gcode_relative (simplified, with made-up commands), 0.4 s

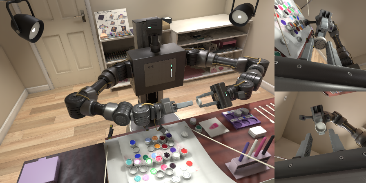R 532 -33 150, 3 100 0, -70 2 -72, 42. L 535 32 149, -4 -100 -7, -71 -3 71, 30. Base. Camera 1029 -355 623, -81 17 -57, 26 96 -8

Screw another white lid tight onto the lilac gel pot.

T1 G91 G1 X-11.8 Y-28.9 Z-9.9 A-6.7 B-28.1 C-1.2 S41.6
T2 G91 G1 X-7.1 Y10.3 Z-24.3 A29.9 B-0.9 C-0.1 S1.2
